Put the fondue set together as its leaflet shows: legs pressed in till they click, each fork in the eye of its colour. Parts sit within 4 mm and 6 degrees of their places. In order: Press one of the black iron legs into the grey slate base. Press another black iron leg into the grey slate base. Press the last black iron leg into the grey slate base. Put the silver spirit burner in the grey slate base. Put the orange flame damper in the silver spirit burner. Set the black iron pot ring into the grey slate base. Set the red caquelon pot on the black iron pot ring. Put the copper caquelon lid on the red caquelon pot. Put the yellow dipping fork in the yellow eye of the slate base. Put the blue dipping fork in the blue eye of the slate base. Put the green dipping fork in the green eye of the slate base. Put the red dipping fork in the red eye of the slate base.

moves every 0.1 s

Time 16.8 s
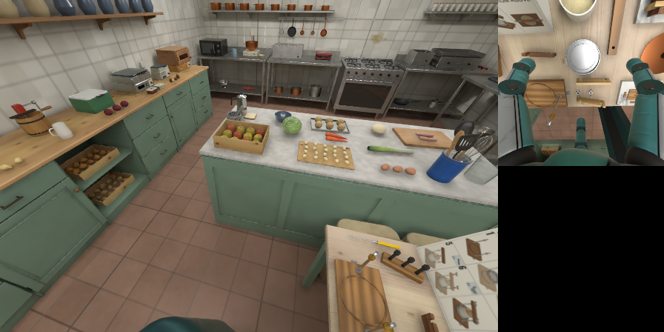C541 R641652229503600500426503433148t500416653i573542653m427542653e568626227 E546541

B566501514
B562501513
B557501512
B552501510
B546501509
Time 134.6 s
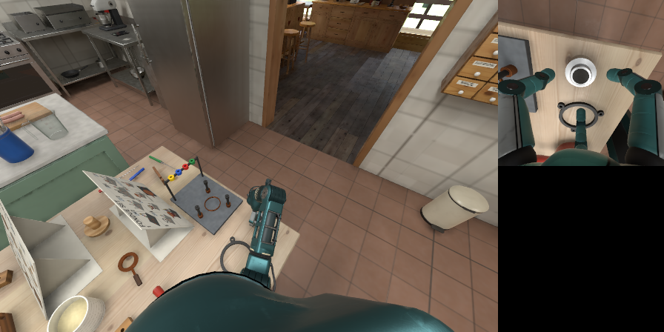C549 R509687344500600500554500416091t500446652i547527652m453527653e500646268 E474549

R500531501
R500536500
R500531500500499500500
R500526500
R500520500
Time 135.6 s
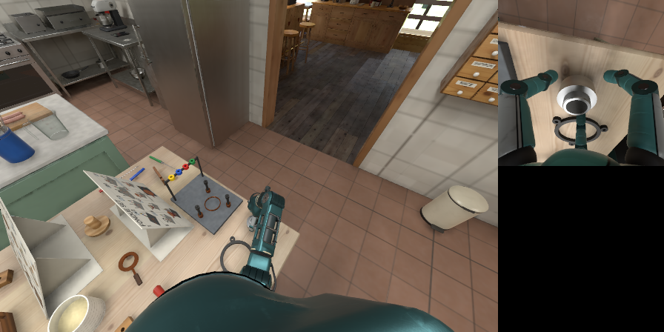C549 R509702346497600497555499417087t500451652i542524652m449530649e501646270 E474549

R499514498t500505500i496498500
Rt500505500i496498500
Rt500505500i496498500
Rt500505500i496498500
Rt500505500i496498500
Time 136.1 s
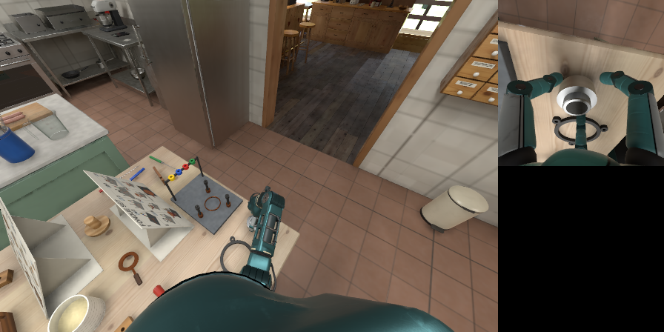C549 R509702346497600496555498417078t500459652i536521652m449530649e501646271 E474549

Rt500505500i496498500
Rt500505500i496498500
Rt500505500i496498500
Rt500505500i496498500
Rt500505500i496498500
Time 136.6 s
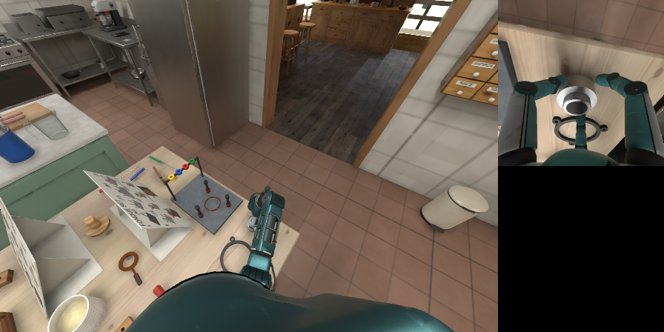C549 R509702346497600496555498417068t500467652i530518652m449530649e501646271 E474549

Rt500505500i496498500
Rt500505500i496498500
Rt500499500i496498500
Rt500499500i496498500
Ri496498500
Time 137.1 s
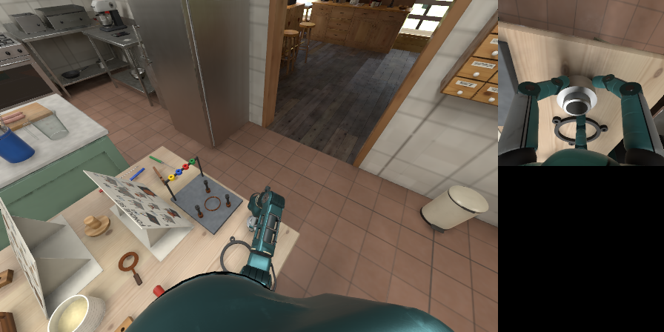C549 R509702346497600497555499417062t500470653i525514652m449530649e501646271 E474549

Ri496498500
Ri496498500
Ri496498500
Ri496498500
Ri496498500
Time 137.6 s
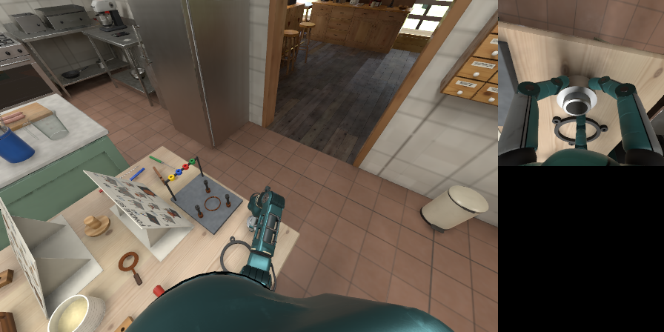C549 R509702346497600497555499417058t500470653i519511652m449530649e501646271 E474549

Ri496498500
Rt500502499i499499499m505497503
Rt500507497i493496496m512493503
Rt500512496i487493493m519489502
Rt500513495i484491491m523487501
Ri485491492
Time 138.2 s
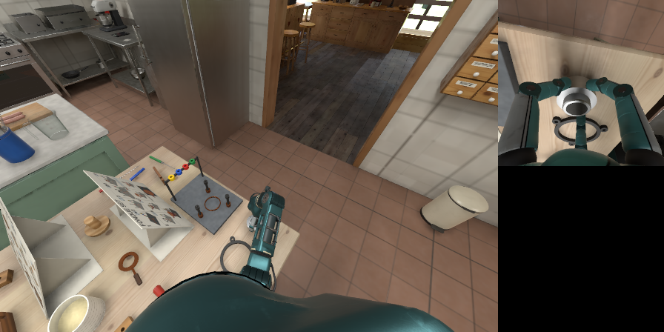C549 R509702346497600497555499417053t500474651i516509651m448530649e501646270 E474549

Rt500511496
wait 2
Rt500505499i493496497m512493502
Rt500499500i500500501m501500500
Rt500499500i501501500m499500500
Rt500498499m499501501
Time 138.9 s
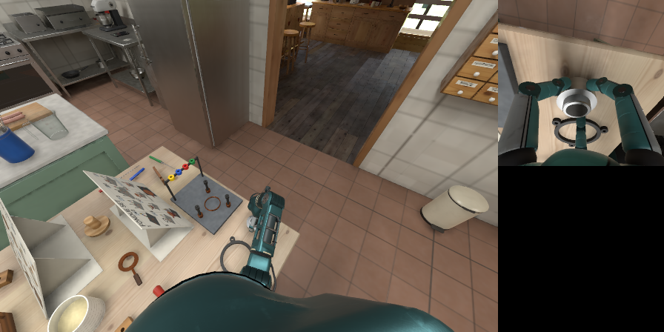C549 R509703345498600497555499417056t500473651i516509652m446531646e501646270 E474549

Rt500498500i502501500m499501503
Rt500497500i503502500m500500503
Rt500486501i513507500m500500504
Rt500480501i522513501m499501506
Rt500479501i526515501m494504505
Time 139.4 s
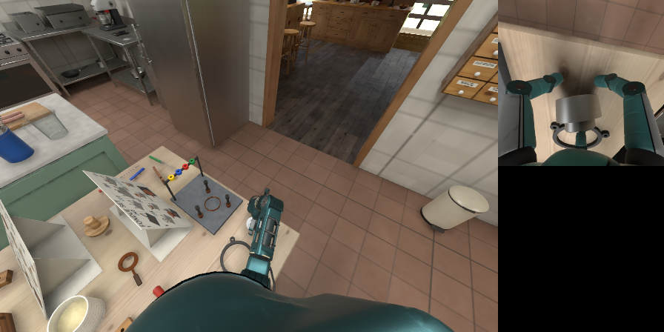C549 R509705344499600499555499417087t500455652i533519652m437536651e500646267 E474549

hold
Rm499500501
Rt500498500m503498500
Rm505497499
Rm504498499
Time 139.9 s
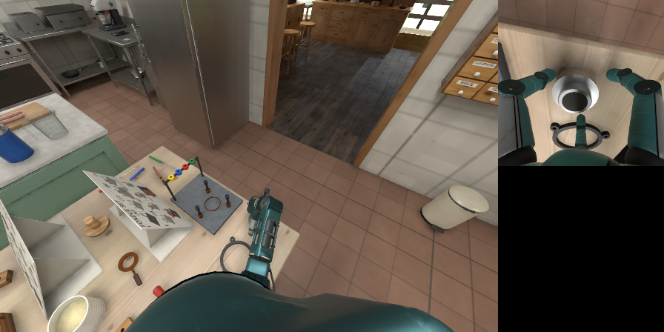C549 R509705344500600500555500416103t500446652i546527652m437536653e500647266 E474549

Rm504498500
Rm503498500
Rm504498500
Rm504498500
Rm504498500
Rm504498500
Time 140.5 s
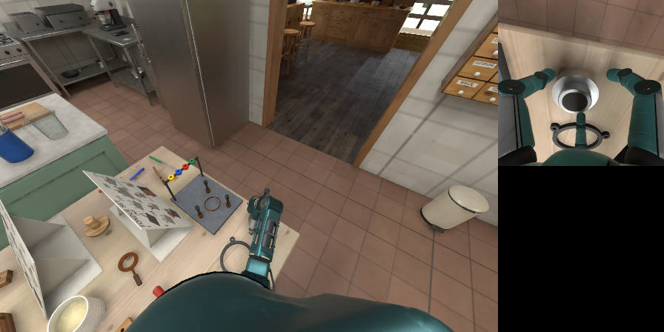C549 R509705344500600500555500416099t500446652i546527652m443533652e500647266 E474549

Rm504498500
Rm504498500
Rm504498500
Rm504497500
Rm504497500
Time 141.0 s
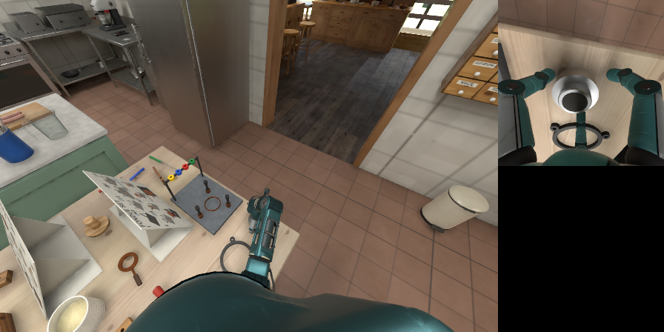C549 R509705344500600500555500416094t500446652i546527652m450529652e500647266 E474549

Rm504498500
hold
hold
hold
R500490500
R500479500
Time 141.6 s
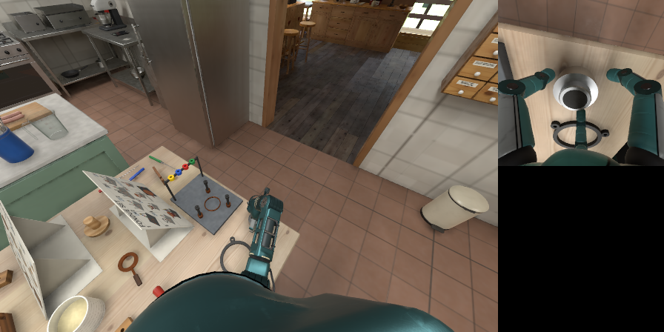C549 R509702344500600500555500416092t500446652i546527652m453527652e500647266 E474549

R500472500
R499468500
R497459501
R495456501
R495470501
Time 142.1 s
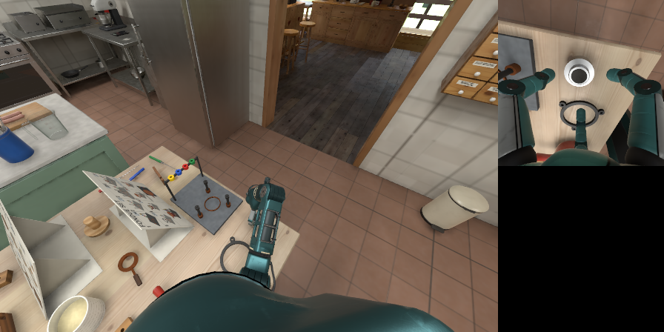C549 R507683344500600500555500416092t500446652i546527652m453527652e500646269 E474549

R496490501
R497505500
R499512500
R500512500
R500507500
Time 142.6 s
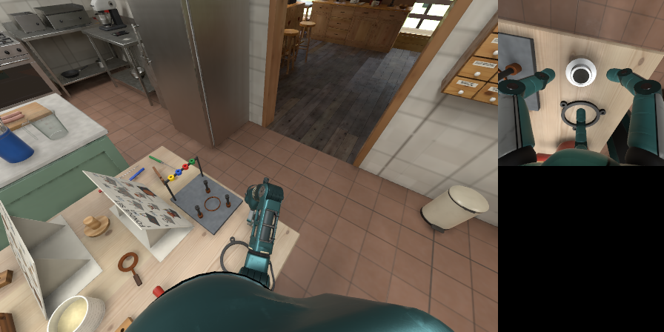C549 R507686345500600500555500416092t500446652i546527652m453527652e500646269 E474549

R500503500
R500501500
hold
hold
R500515500500501500500
R500531500
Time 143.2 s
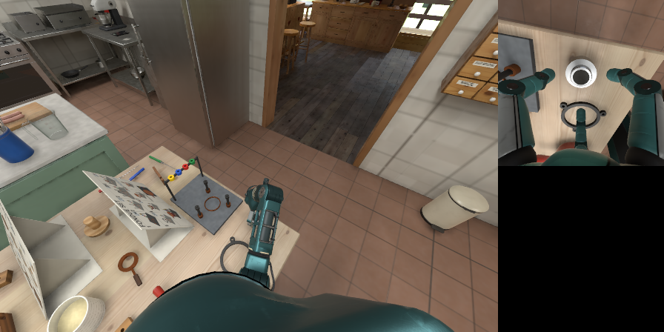C549 R507688345500600500554500416092t500446652i546527652m453527652e500646268 E474549

R500536500
R500532500
R500526499
R500521499501500499500
R500511500
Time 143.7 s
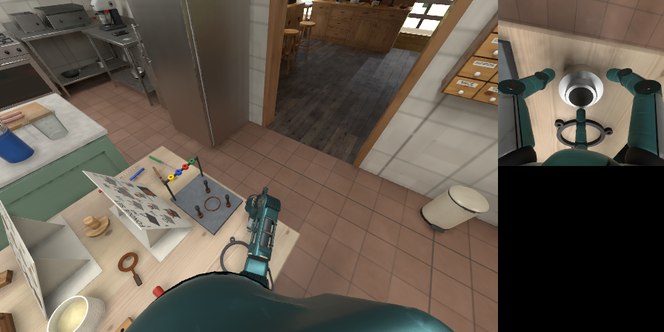C549 R507704344500600500554500416092t500446652i546527652m453527652e499647266 E474549

hold
hold
R500500500t500503500i497499500m503498500
Rt500505500i496497500m505497500
Rt500505500
Rt500505500i496497500m504497500
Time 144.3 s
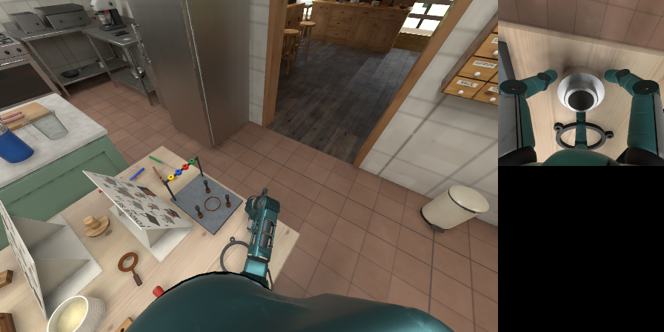C549 R507705344500600500554500416083t500450652i543525652m457525652e499647266 E474549

Rt500505500i496498500m504498500
Rt500505500i496498500m504498500
Rt500505500i496498500m504498500
Rt500505500i496498500m504498500
Rt500505500i496498500m504498500
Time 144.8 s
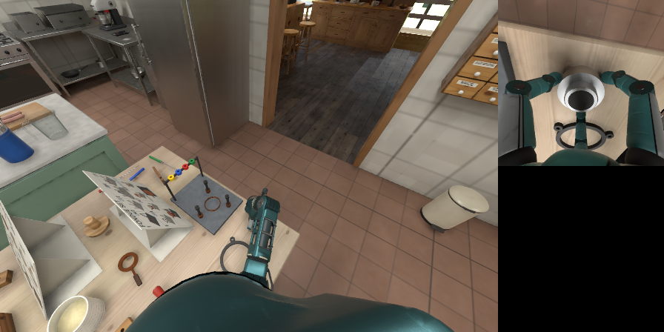C549 R507705344500600500554500416069t500458653i537522652m462522652e499647266 E474549

Rt500499500i496498500m504498500
Rt500503499
Rt500509498i490494498m510494498
Rt500514497i484491496m516491496
Rt500514497i483490495m517490495
Rm517490495
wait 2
R500490500
R500479500
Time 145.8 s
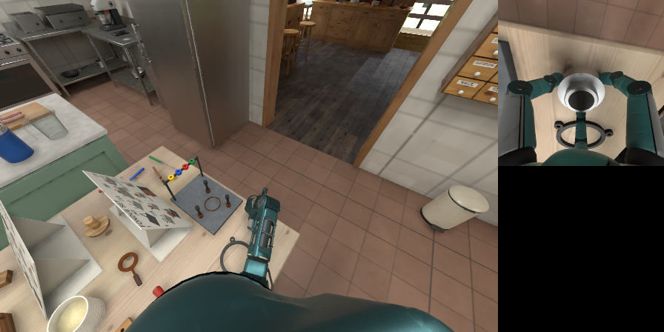C549 R507703344500600500554500416066t500460652i536521652m464521652e499647266 E474549

R499467501500499500500
R497458501500498500500
R493450503500495500500
R488448505499491500500
R479450509499488500500
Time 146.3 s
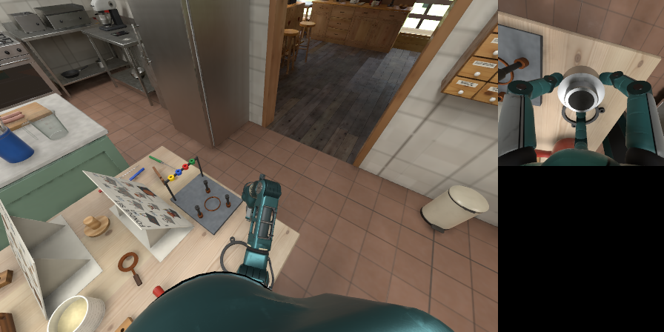C549 R503679346501600500562500422066t500460652i536521652m464521652e499645271 E474549

R471455512499486500500
R462464515500485501500
R455474517500484501500
R451485519499485500500
R449492520499485500500
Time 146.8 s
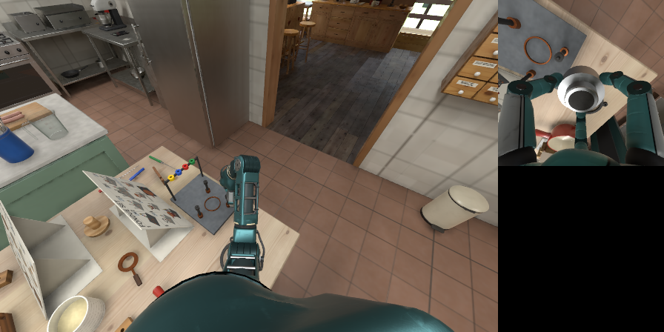C549 R481665355501600500581499441066t500460652i536521652m464521652e494639285 E474549

R448497521500485500500
R448499521501485501500
R449503520501487501500
R453509518501490501500
R467520513501494500500
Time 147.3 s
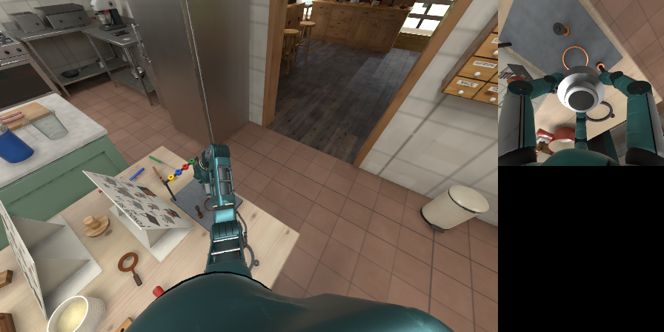C549 R455667365501600500592499461066t500460652i536521652m464521652e483630296 E474549

R482529507
R494529502
R500525500500500501500
R502523500
R502523500
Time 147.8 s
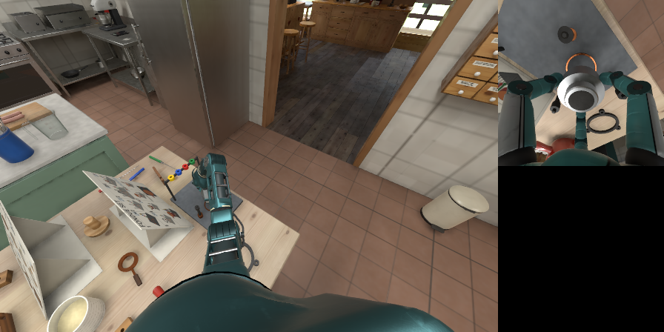C549 R452682367500600500593499462066t500460652i536521652m464521652e481630296 E474549

R501523500
R500522500
R500519500
R500516499
R500511500
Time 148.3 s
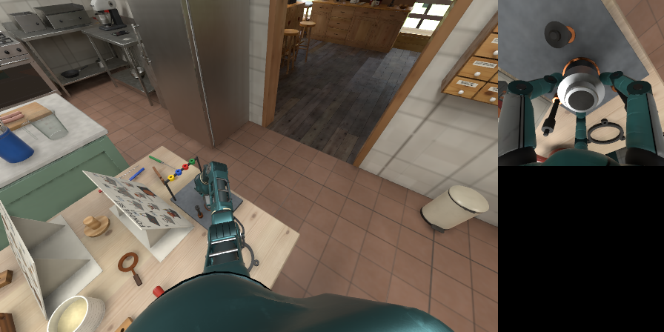C549 R452692367500600500593500462066t500460652i536521652m464521652e481631295 E474549

R500507500
hold
hold
hold
R500502500
R501506500
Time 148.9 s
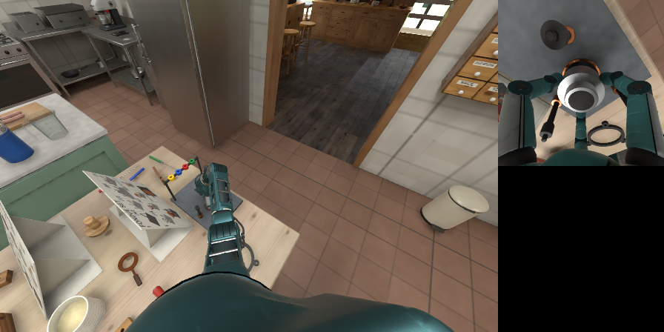C549 R452694367500600500593500462066t500460652i536521652m464521652e481631295 E474549

R500508500
R500509500
R500510500
R500510500
R500508500
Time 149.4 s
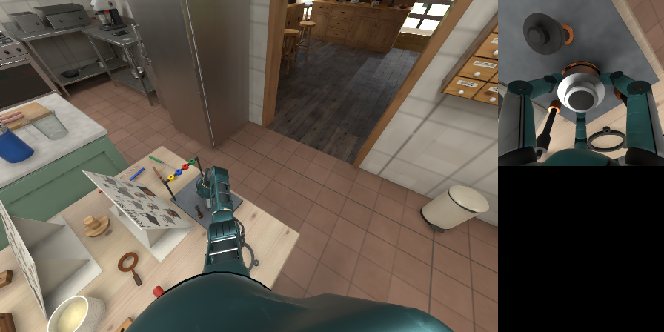C549 R453698367500600500593500462066t500460652i536521652m464521652e481630296 E474549

R500506500m516489495
R500505500m516489495
R500505500m516489495
Ri484490495m516489495
Ri484490495m516489495
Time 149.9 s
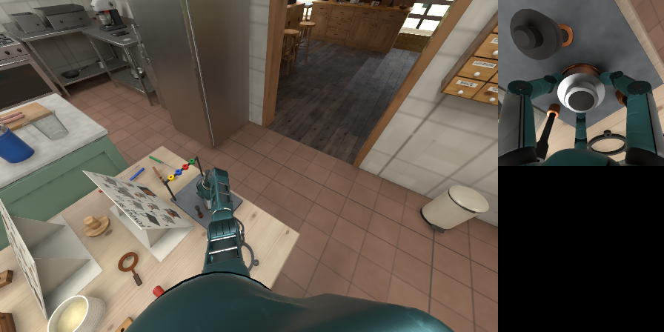C549 R452701367500600500593500462066t500460652i535520652m464521652e481629297 E474549

Ri484490495m516489495
Ri484490495m516489495
Ri484490495m516489495
R500497500i484490495m516489495
R500492500i484490495m516489495
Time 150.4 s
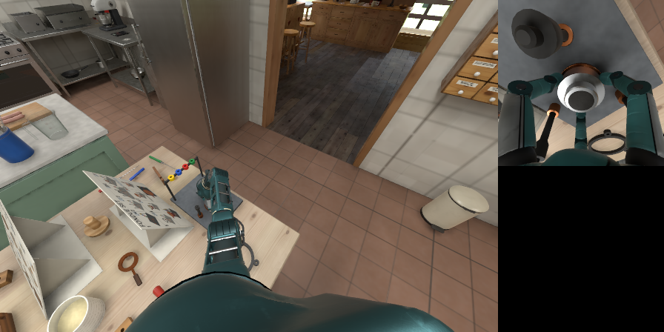C549 R452700367500600500593500462066t500460652i535520652m464521652e481629297 E474549

R500491500i484490495m516489495
R500493499i484490495m516489495
Ri484490495m516489495
Ri484490495m516489495
Ri484490495m516489495
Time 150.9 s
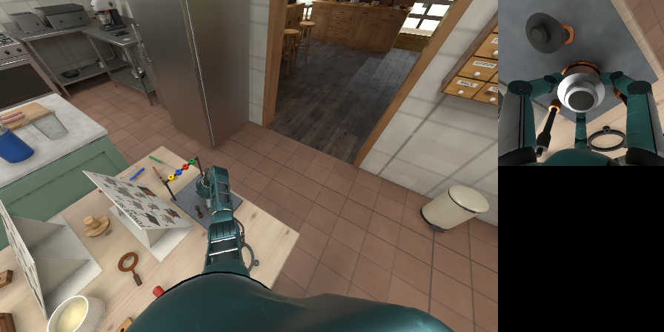C549 R452698367500600500593500462066t500460652i535520652m464521652e481630296 E474549

Ri484490495m516489495
Ri484490495m516489495
Ri484490495m516489495
Ri484490495m516489495
Ri484490495m516489495
Ri484490495m516489495
R500502500i484490495m516488495
R500505500i484490495m516488495
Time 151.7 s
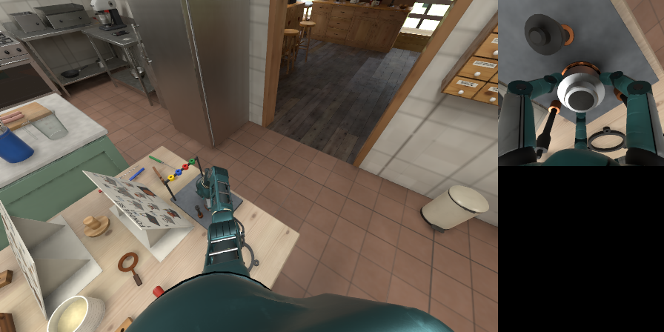C549 R452699367500600500593500462066t500460652i535520652m464521652e481630296 E474549

Ri484490495m516488495
R500502499i484490495m516488495
R500503500i484490495m516488495
R501505500i484490495m516488495
R500503500i484490495m516488495
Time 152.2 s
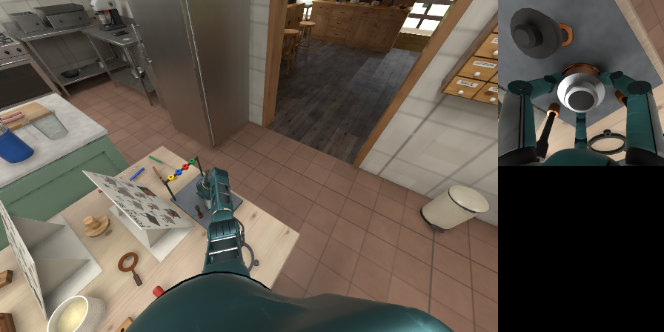C549 R453701367500600500593500462066t500460652i535520652m464521652e481630297 E474549

Ri484490495m516488495
R500501499i484490495m516488495
Ri484490495m516488495
Rt500510498i488492497m512491497
Rt500503499i496497499m504497499
Rt500499500i501500500m499500500
Rt500499500m499501500
Rt500499500i501501500m499501500
Rt500498500i502501500m498501500
Rt500494500i505503500m495503500
Rt500493500i505503500
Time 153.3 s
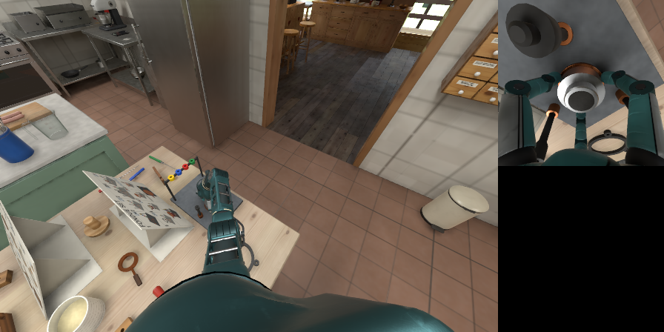C549 R453701366500600500593500462074t500455652i539523652m460523652e481630296 E474549

Rt500496500
hold
hold
hold
R500488501
R500476500
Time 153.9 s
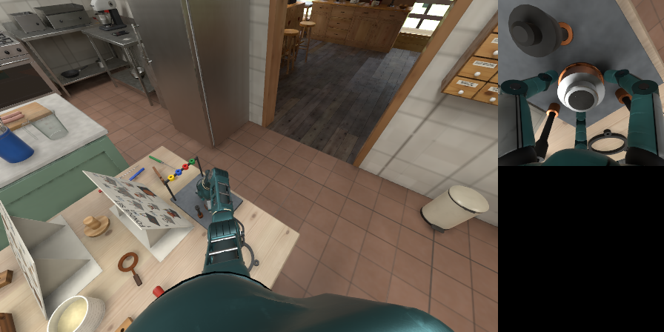C549 R453701366500600500593500462082t500451652i543525652m457525652e481630296 E474549

R500469500
R500469499t500497500i502501500m498501500
R500468500t500494500i505503500m495503500
R499467499500500500500
R498461496502502502500
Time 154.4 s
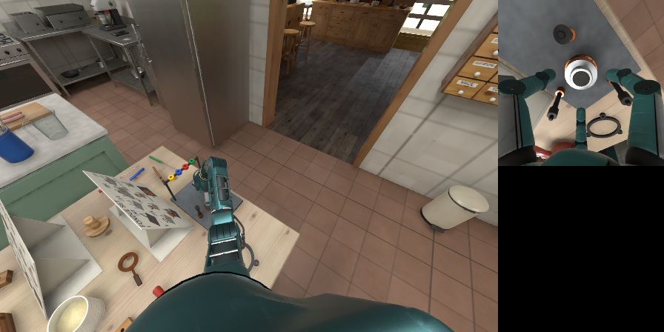C549 R453682367500600501593500462091t500446652i546527652m454527652e482631295 E474549

R495457491504504504500
R492459481507506507500
R488465473510508509500
R485470468512510510500
R483472466512510510500
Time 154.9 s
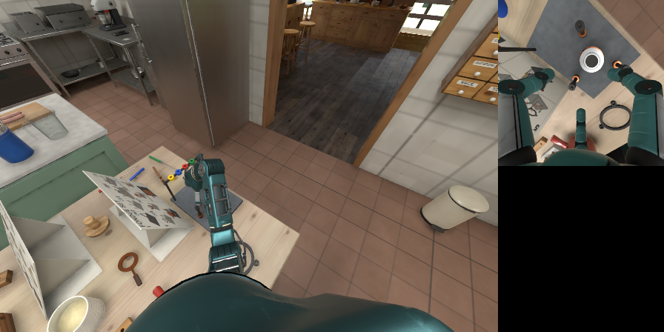C549 R448664358490598514587516454093t500445652i547527652m453527652e483640282 E474549

R482473465512510509500
R482474466512510509500
R484476469509507506500
R487480475505504503500
R492489486
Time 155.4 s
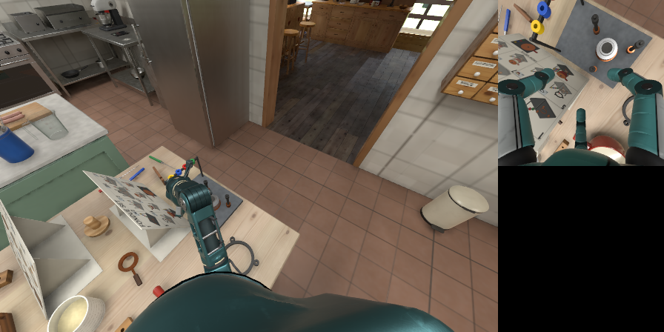C549 R439649341481591536576538446093t500445652i547527652m453527652e482647265 E474549

hold
R500500501
hold
B500500499
B499500489
